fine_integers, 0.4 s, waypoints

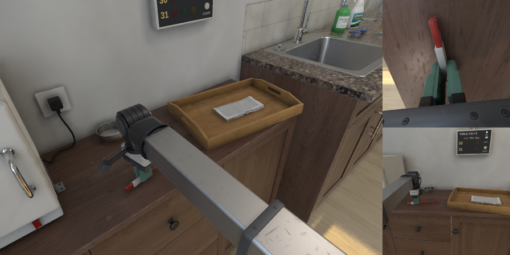R 967 43 24, 0 0 -100, 98 21 0, 8. Camera 487 239 530, 65 -50 -57, -63 -78 -3
96683,4345,2371,-19731,-24428,-60,762

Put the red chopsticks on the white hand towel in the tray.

97374,959,9645,-20160,-24422,-207,0
